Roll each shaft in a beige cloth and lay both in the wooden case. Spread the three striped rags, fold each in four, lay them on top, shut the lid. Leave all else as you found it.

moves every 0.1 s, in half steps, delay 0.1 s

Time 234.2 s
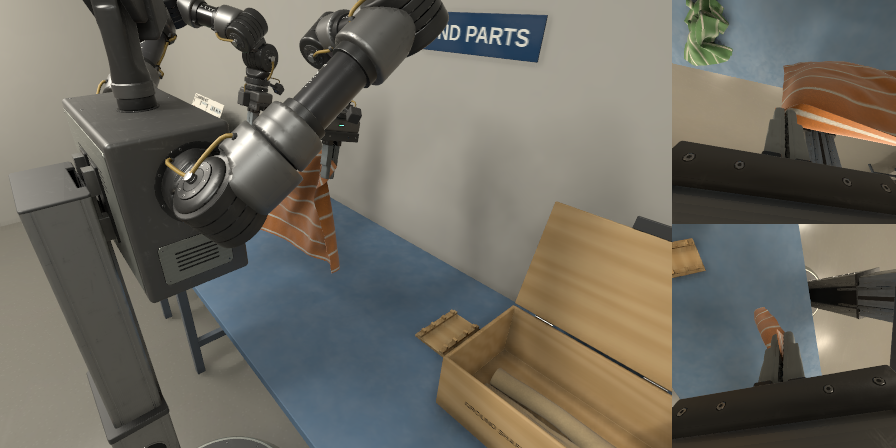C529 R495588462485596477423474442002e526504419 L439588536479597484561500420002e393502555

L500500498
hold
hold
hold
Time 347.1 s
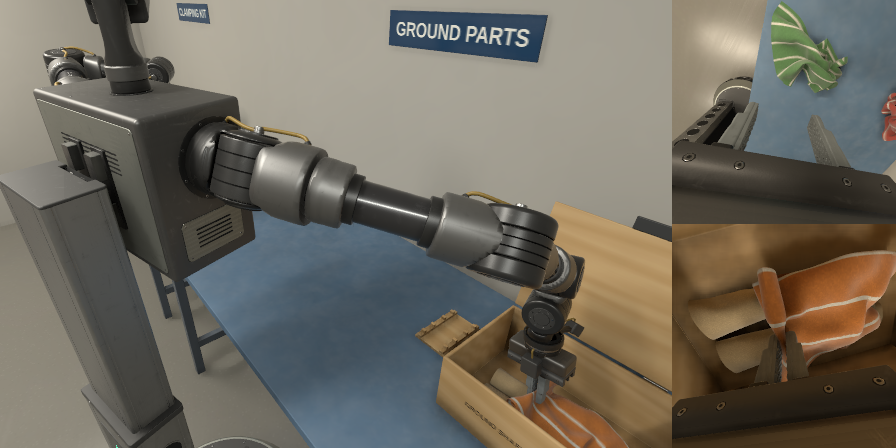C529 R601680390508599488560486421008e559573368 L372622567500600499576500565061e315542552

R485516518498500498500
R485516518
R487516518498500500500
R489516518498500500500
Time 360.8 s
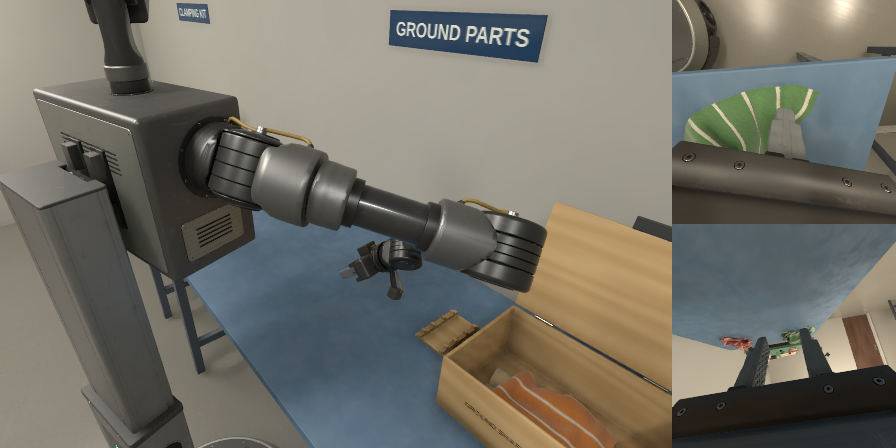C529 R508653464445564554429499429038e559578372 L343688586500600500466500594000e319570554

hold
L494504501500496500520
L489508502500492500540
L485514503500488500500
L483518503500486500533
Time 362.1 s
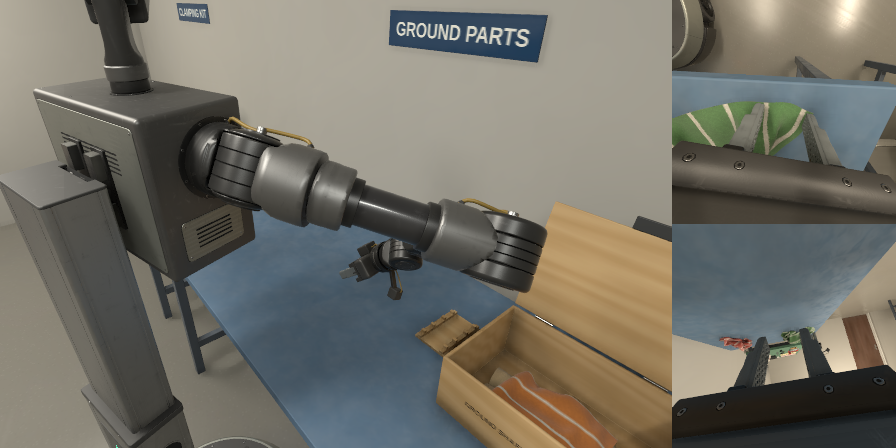C529 R508653464445564554429499429038e559578372 L338696587500600500454500589048e322576554

L500508500
L500506500
hold
hold
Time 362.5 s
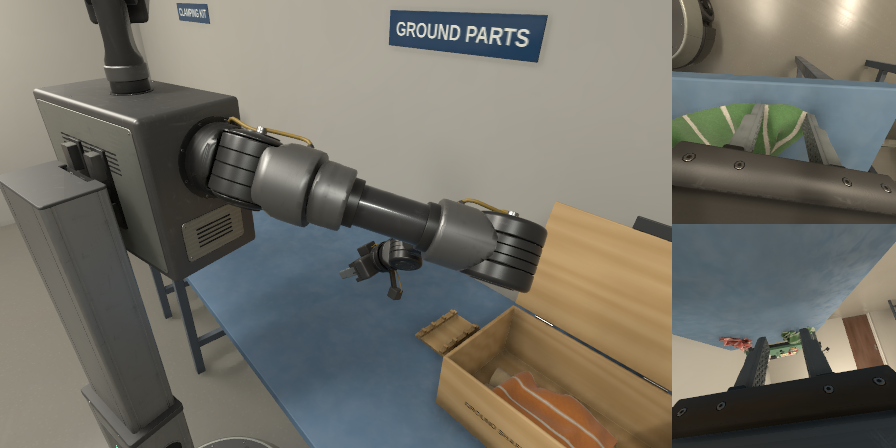C529 R508653464445564554429499429038e559578372 L339698587500600500454500589048e323577554

hold
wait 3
L500502500500500500495
hold
hold
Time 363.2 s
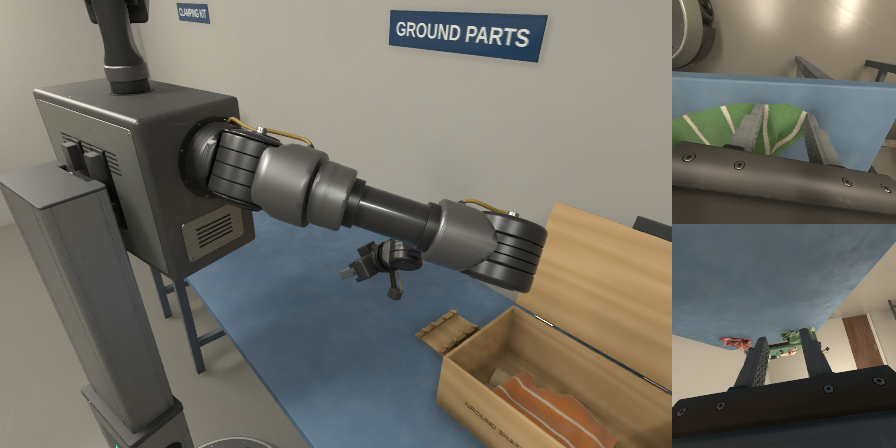C529 R508653464445564554429499429038e559578372 L339698587500600500454500589047e323577554

hold
L498502500500500500496
hold
hold
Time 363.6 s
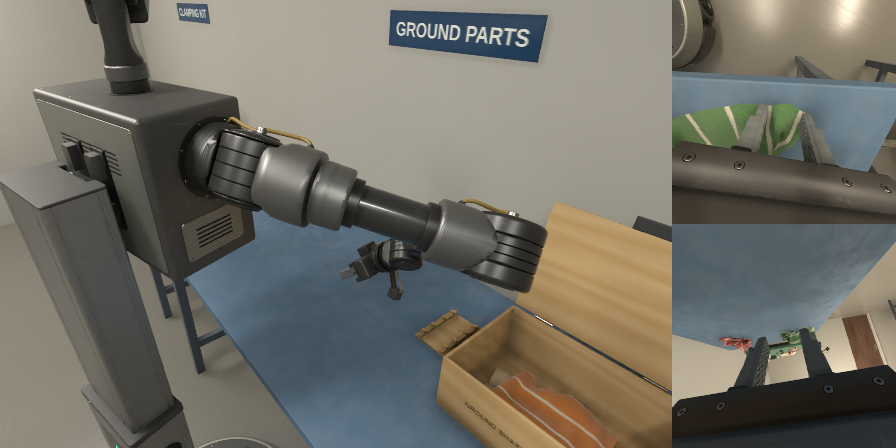C529 R508653464445564554429499429038e559578372 L339698587501600500454500589039e323577554

hold
L498502500500500502495
hold
hold
hold
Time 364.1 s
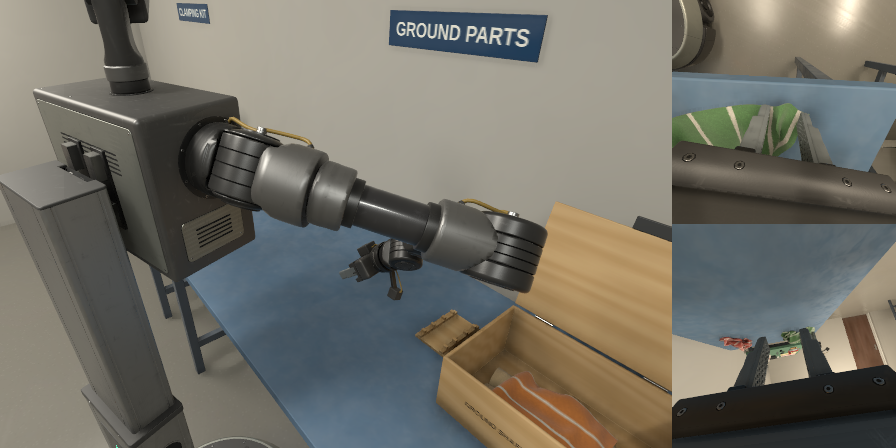C529 R508653464445564554429499429038e559578372 L339698587500600500454500589034e323577555

L500502500500500500496
hold
hold
hold
L500502500500500500495
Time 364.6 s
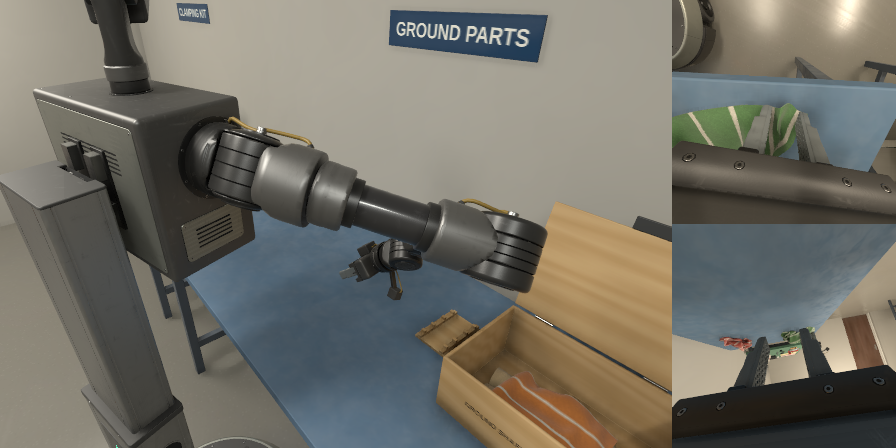C529 R508653464445564554429499429038e559578372 L339698587500600500454500589030e323577555

hold
hold
hold
L500502500500500500496
hold
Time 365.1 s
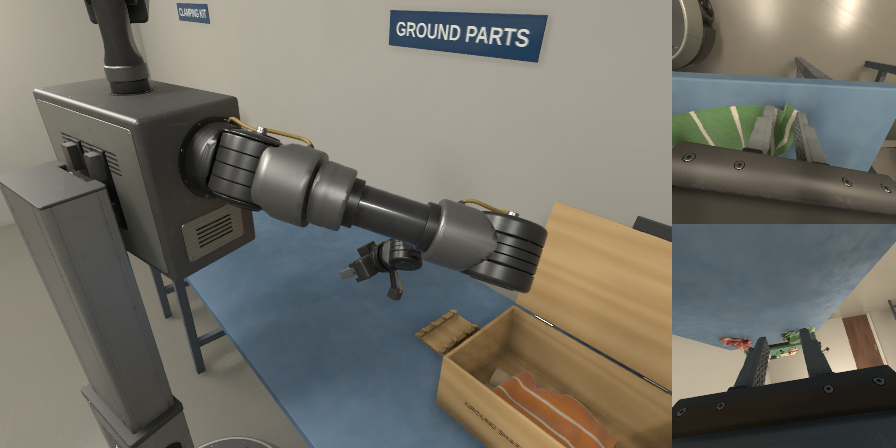C529 R508653464445564554429499429038e559578372 L339698587500600500454500589021e323577555

hold
hold
L500502500500500500496
hold
hold
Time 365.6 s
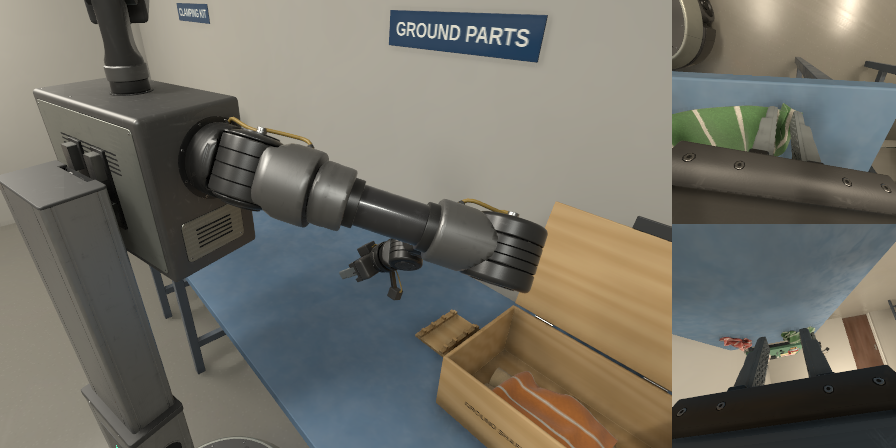C529 R508653464445564554429499429038e559578372 L339698587500600500454500589018e323577555

hold
L500502500500500500495
hold
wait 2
L500502500500500500494
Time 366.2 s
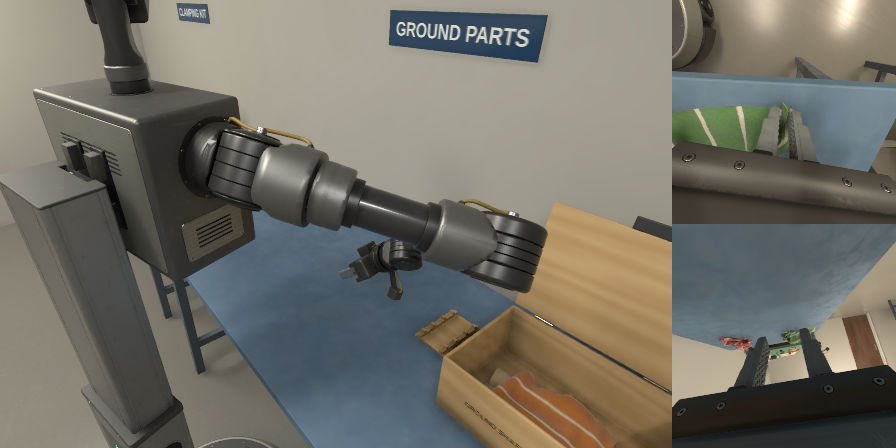C529 R508653464445564554429499429038e559578372 L339698587500600500454500589013e323577555

L500502500500500500494
L498502500500500500495
hold
hold
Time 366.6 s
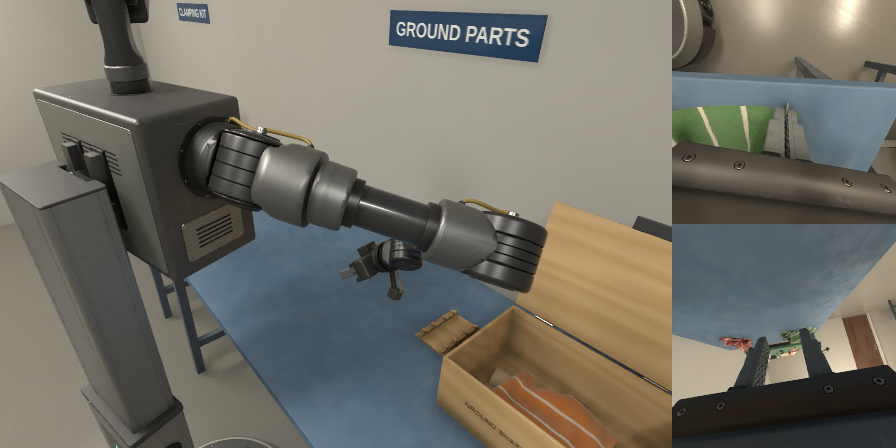C529 R508653464445564554429499429038e559578372 L339698587500600500454500589002e323577554

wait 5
L506490499
L514474499
L525452498
L529438497
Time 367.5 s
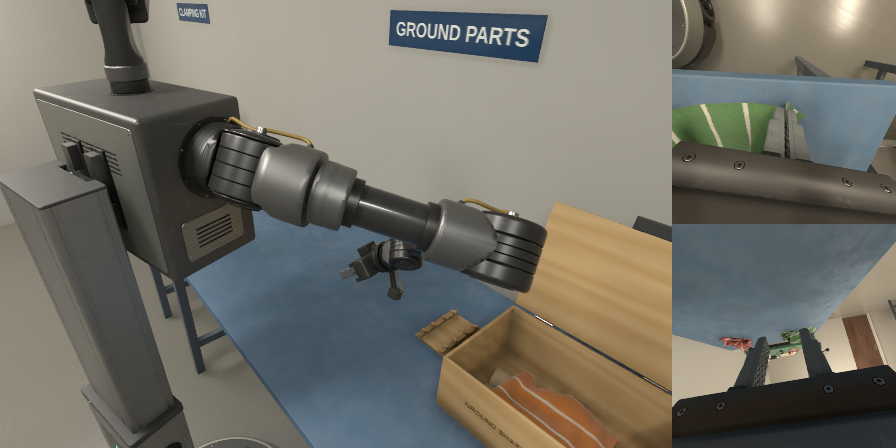C529 R507653464445564554429499429038e559578372 L340695587500600500454500589002e322575554

L535426496
L540424495500502500500
L548420494500510500500
L554416491498520500500
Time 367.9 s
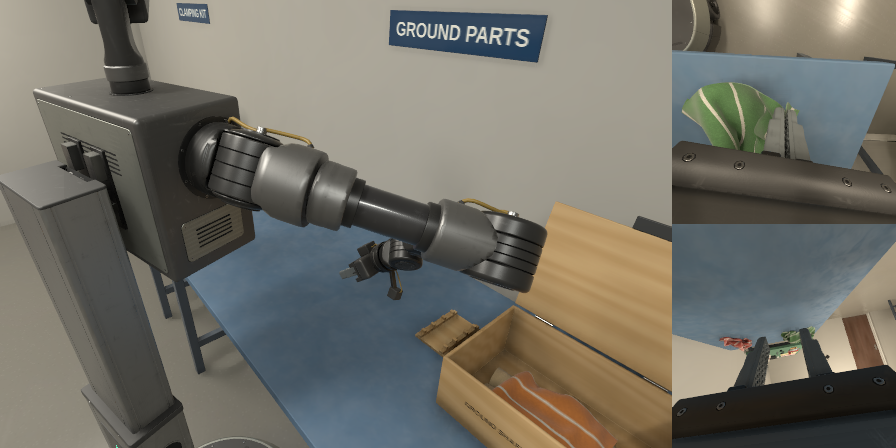C529 R508653464445564554429499429038e559578372 L347682587500600501455499589002e318568554

L559410488498526500500e501460506
L563406487498526500500
L568404486500528500500
L568404486500528502500
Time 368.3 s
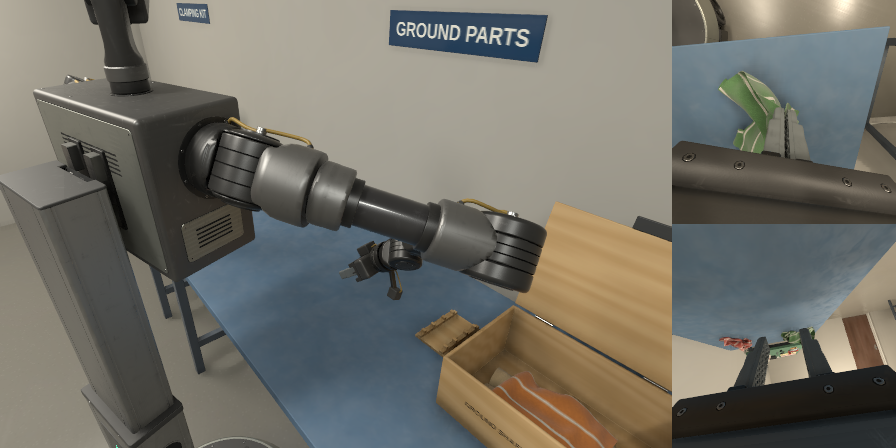C529 R507653464445564554429499429038e559578372 L358664585500600500468500595002e317560554

L566406485498528502500
L566406485498526500500
L568408482498528500500e533452518
L571408476500528500500e543438520
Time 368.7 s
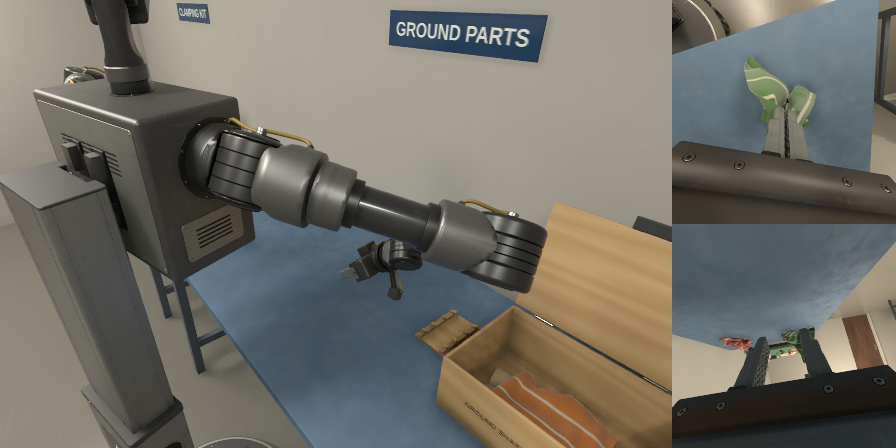C529 R508653464445564554429499429038e559578372 L371645582500600500486500599002e320554556

L574410471498528502500e551422519
Re502498502 L571416466498528502500e554426514
L571416464498530500500e555422510
L574416460500530500500e558422506
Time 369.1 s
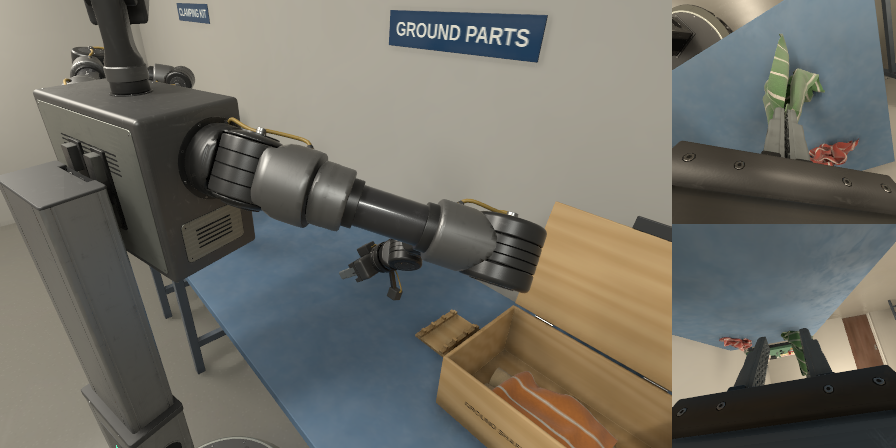C529 R507653464445564554429499429038e559578373 L385628576500600500506500600002e330541559

L574418458500530500500e560424503
L572420458500528500500e563424497
L574418458498528500500e562426493
L574420458498530500500e565426487
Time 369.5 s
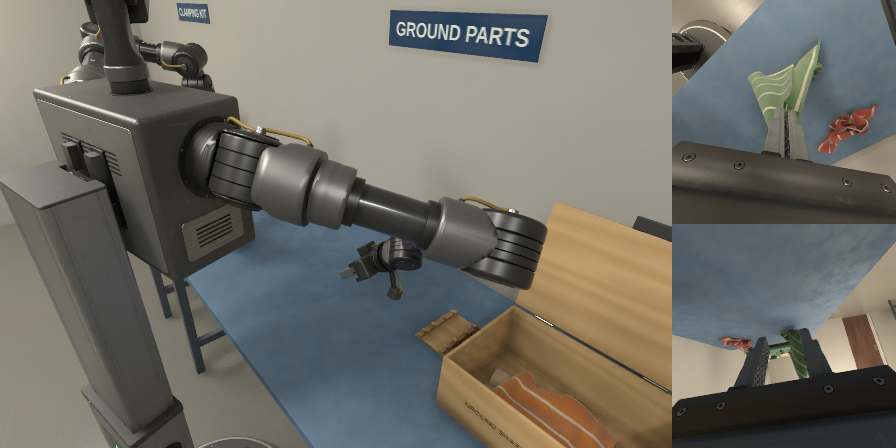C529 R507653464445564554429499429038e559577373 L399611569500600501526499597002e341525560

L575426455498530500500e568426482
L576434449500528500500e571430478
R500500500 L577446443500526500500e573446480
L576458440498524500500e572460484
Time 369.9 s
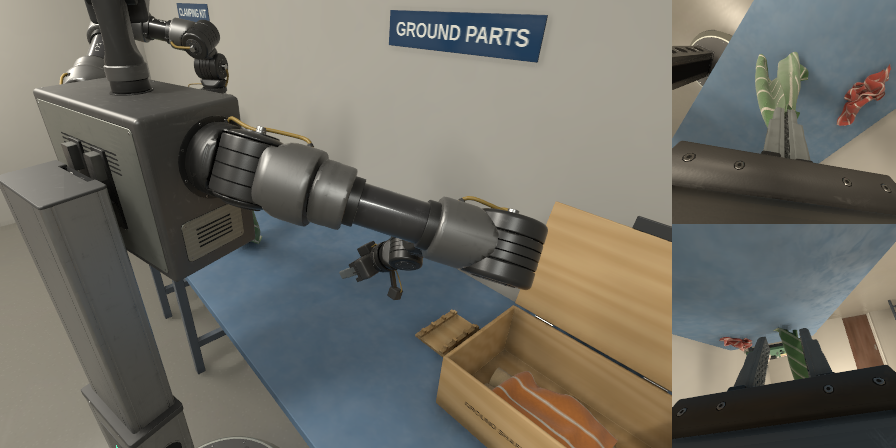C529 R508653464445564554429499429038e559577373 L414596559500600500544500590002e355511557

L576468436498522500500e574466485
L577476434498520500500e576470483
L577480432500520500500e579474480
L577480432500520500500e578474475
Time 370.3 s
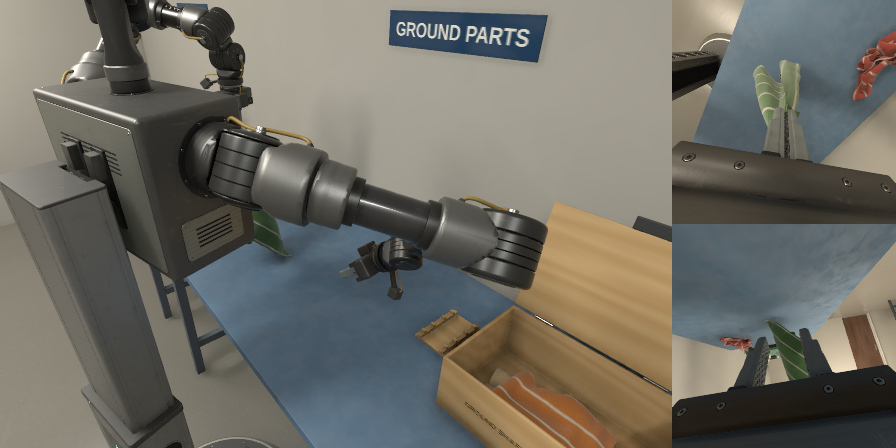C529 R508653464445564554429499429038e559577373 L429589547499600500557500582002e370503553

L575480432500520498500
L575480430498520498500
L575480430498522500500
L575480434498522500500
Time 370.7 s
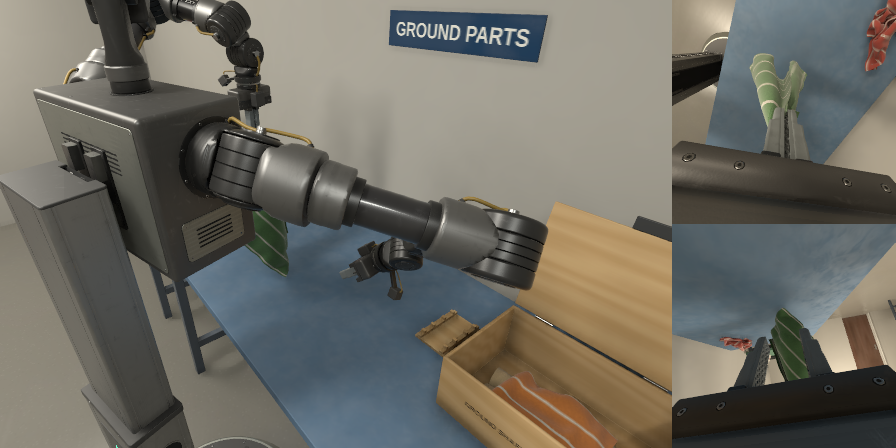C529 R508653464445564554429499429038e559577373 L445585533500600500568500573002e386499548

L568478439500520500500e569480457
L560474446500518498500e557478455
L547472455500514498500
L535470464
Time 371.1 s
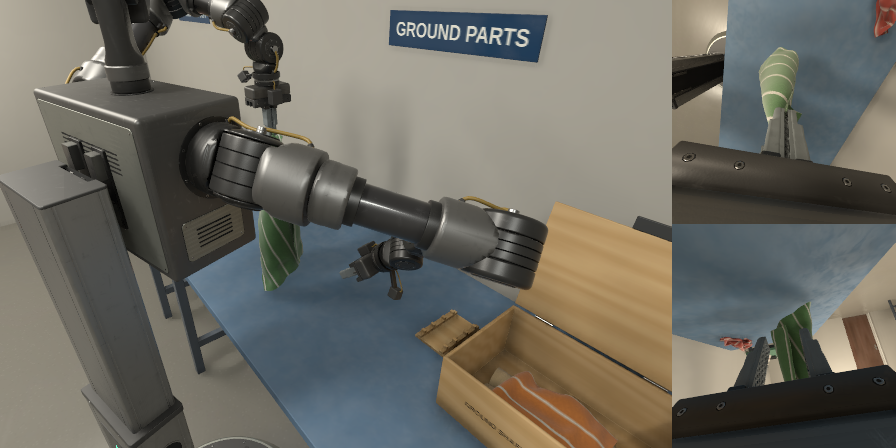C529 R508653464445564554429499429038e559577373 L458581521499600500577500563002e400495539

L525468474
L522464480
L517458483
L515456482500502500500
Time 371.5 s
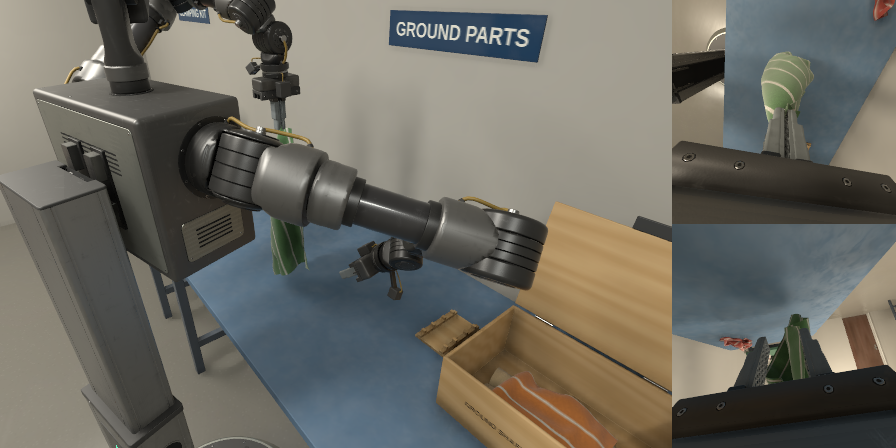C529 R508653464445564554429499429038e559577373 L464575515500600500579500561002e405492534

L513458484
L511464486
L505478493
hold
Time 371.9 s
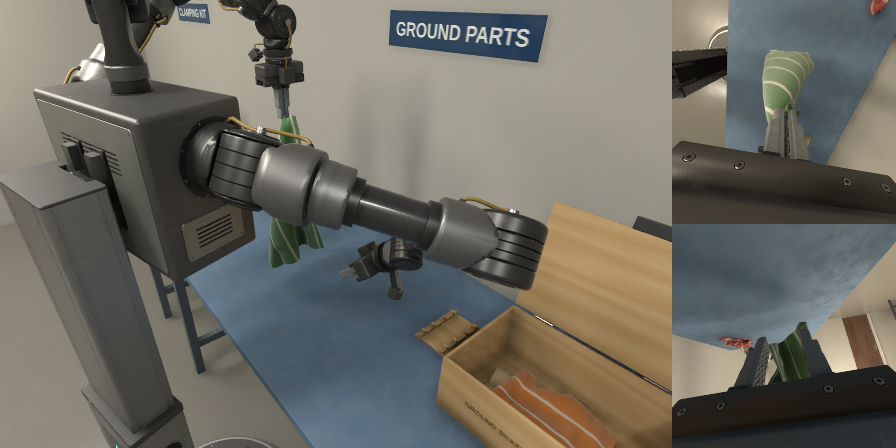C529 R508653464445564554429499429038e559577373 L467566512500600500580500560002e406487528

hold
hold
hold
hold
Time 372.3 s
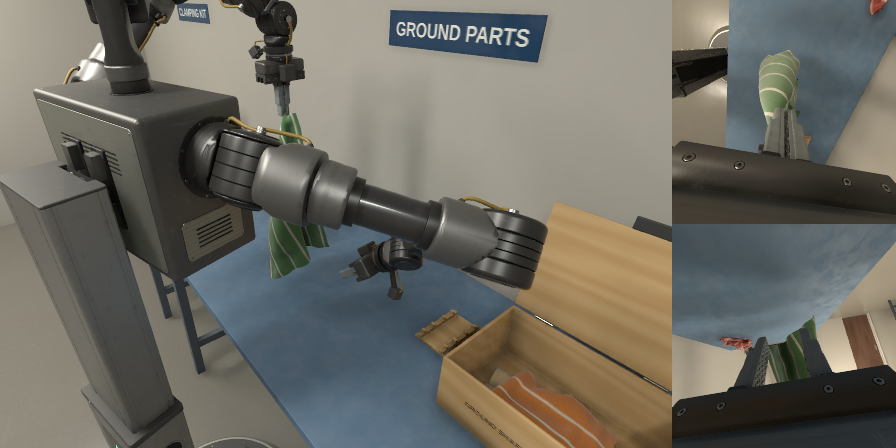C529 R508653464445564554429499429038e559577373 L468566512500600500580500560002e406487528

hold
hold
hold
hold
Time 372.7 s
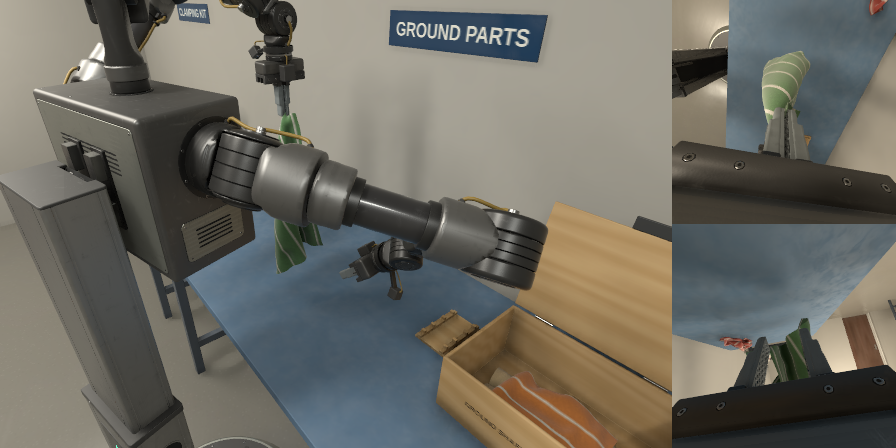C529 R508653464445564554429499429038e559577373 L468566512500600500580500560002e406487528

hold
hold
hold
hold
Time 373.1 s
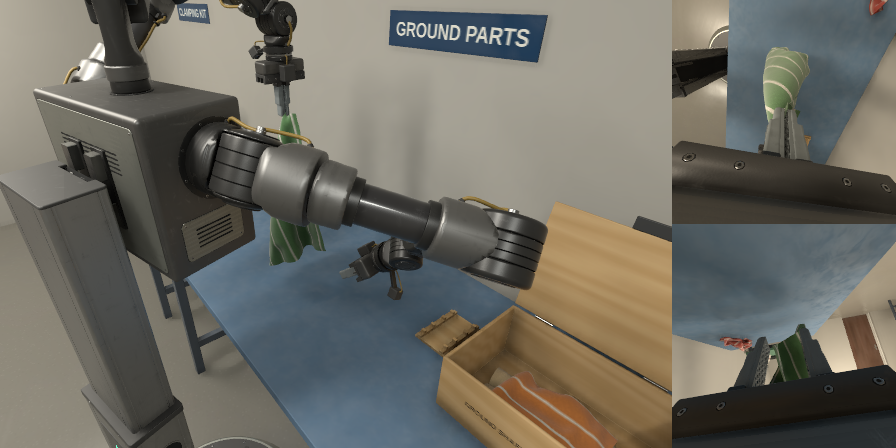C529 R508653464445564554429499429038e559577373 L468566512500600500580500560002e406487528

hold
hold
hold
hold
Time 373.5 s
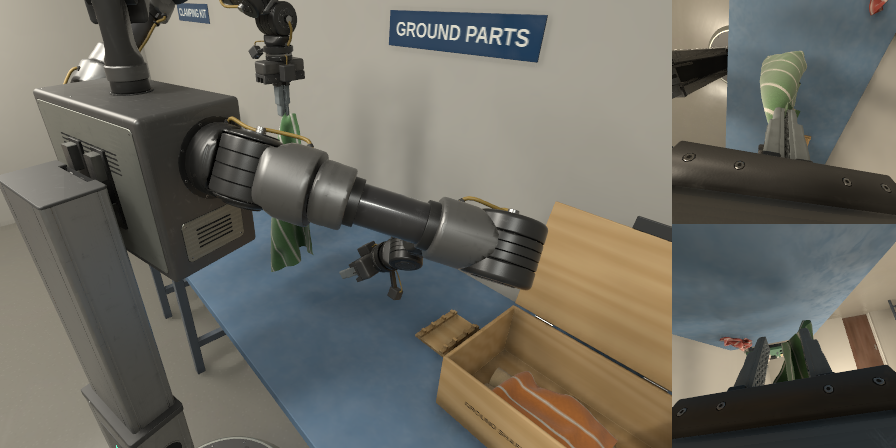C529 R508653464445564554429499429038e559577373 L468566512500600500580500560002e406487528

hold
hold
hold
hold
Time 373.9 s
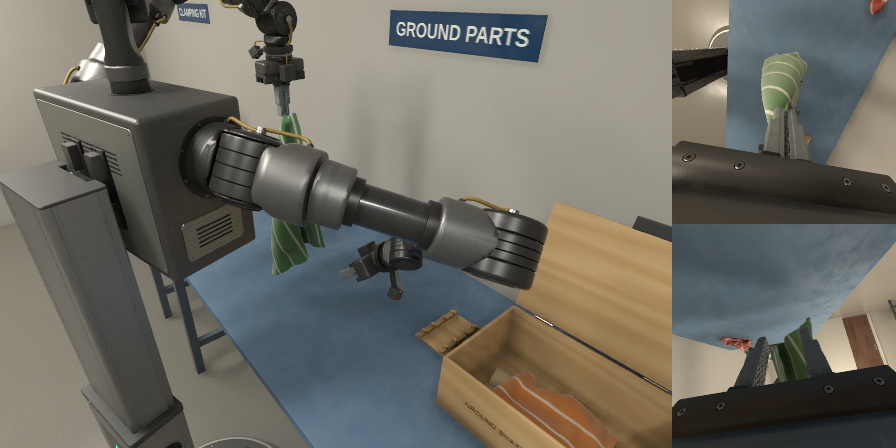C529 R508653464445564554429499429038e559577373 L468566512500600500580500560002e406487528

hold
hold
hold
hold
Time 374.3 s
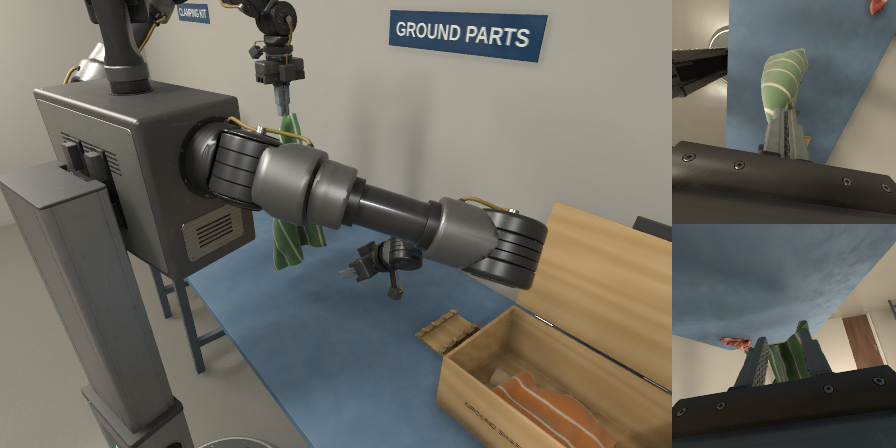C529 R508653464445564554429499429038e559577373 L468566512500600500580500560002e406487528

hold
hold
hold
hold
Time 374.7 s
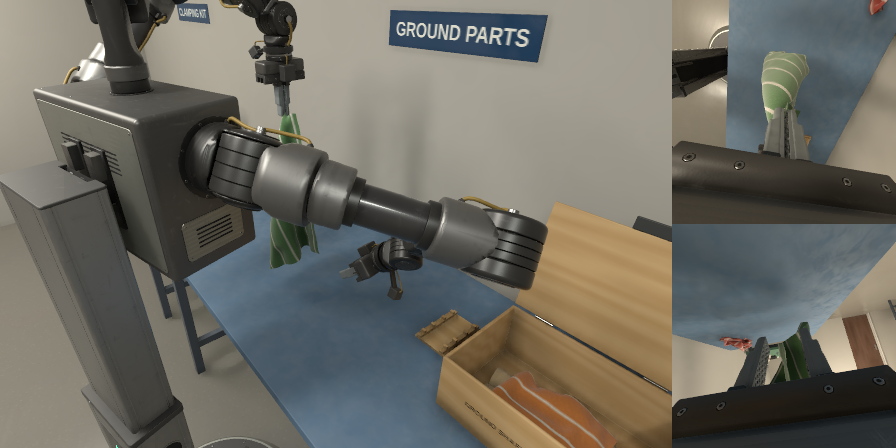C529 R508653464445564554429499429038e559577373 L468566512500600500580500560002e406487528

hold
hold
hold
hold
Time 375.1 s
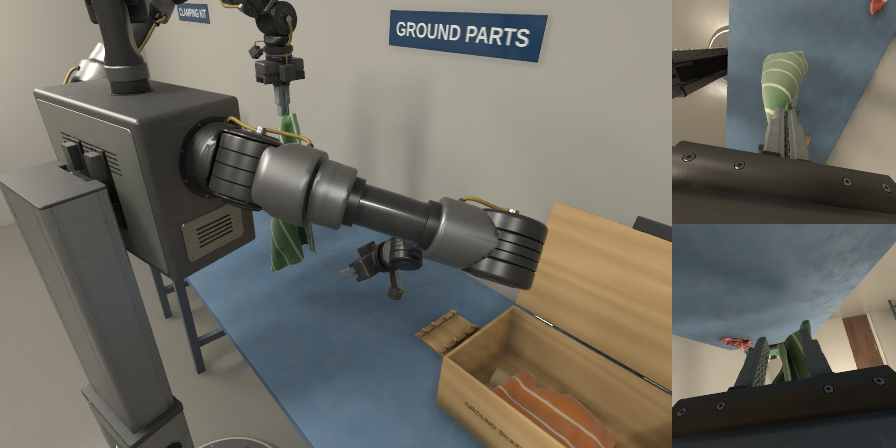C529 R508653464445564554429499429038e559577373 L468566512500600500580500560002e406487528

hold
hold
hold
hold
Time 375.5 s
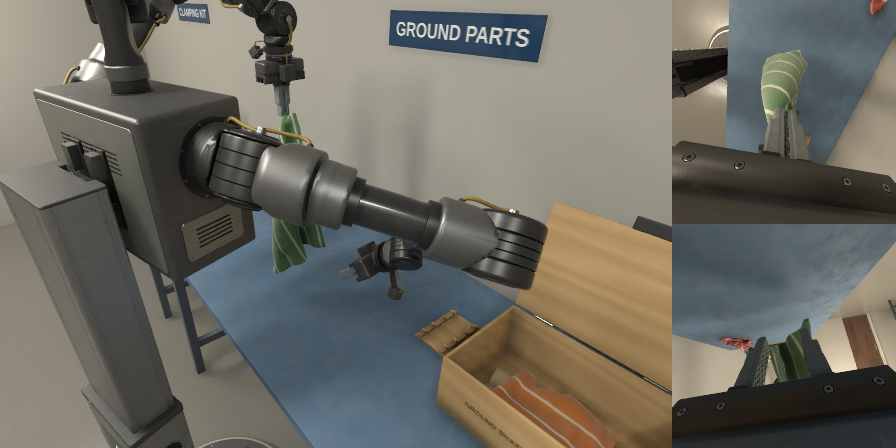C529 R508653464445564554429499429038e559577373 L468566512500600500580500560002e406487528

hold
hold
hold
hold
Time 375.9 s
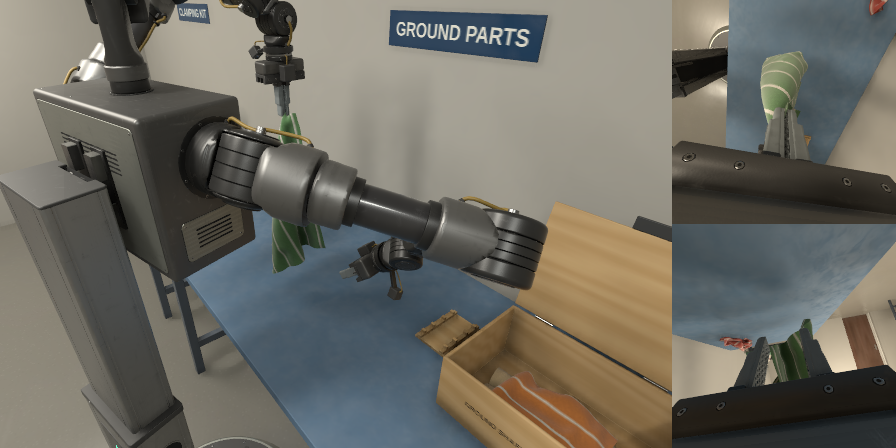C529 R508653464445564554429499429038e559577373 L468566512500600500580500560002e406487528

hold
hold
hold
hold
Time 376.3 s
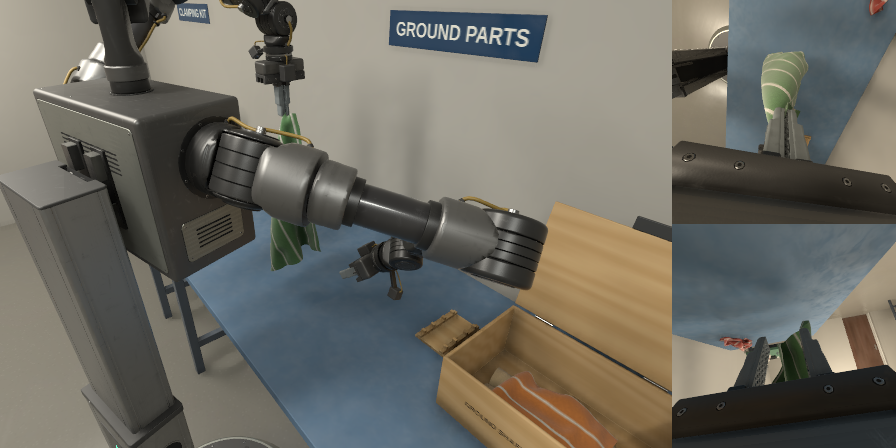C529 R508653464445564554429499429038e559577373 L468566512500600500580500560002e406487528

hold
hold
hold
hold
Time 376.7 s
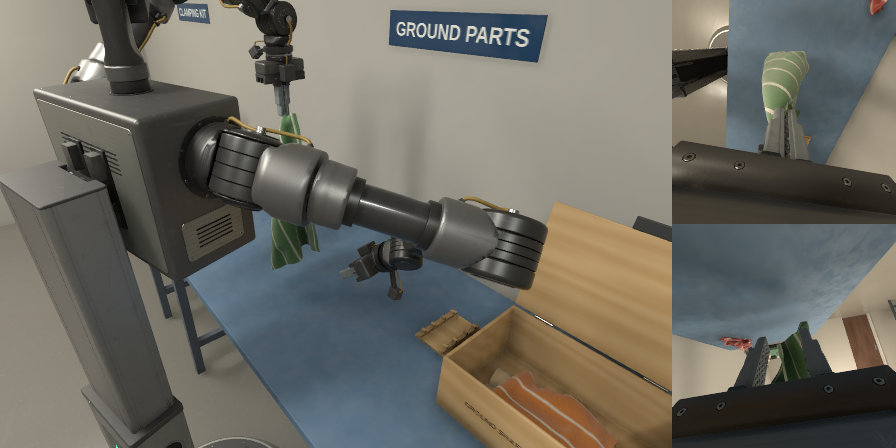C529 R508653464445564554429499429038e559577373 L468566512500600500580500560002e406487528

hold
hold
hold
hold
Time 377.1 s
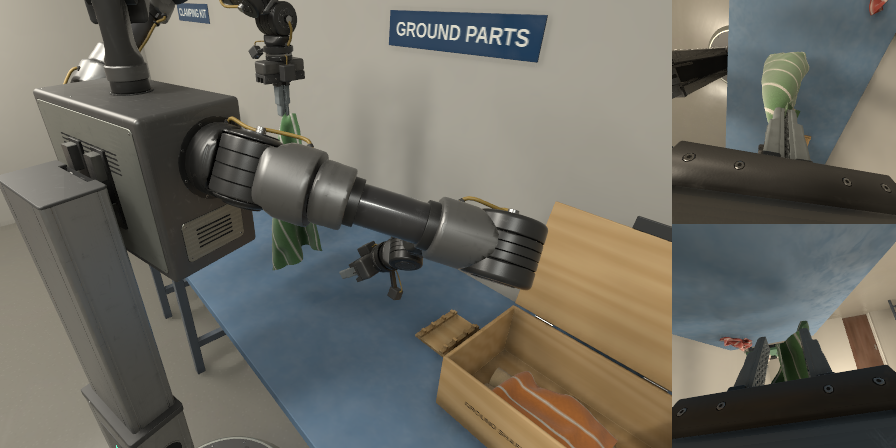C529 R508653464445564554429499429038e559577373 L468566512500600500580500560002e406487528

hold
hold
hold
hold
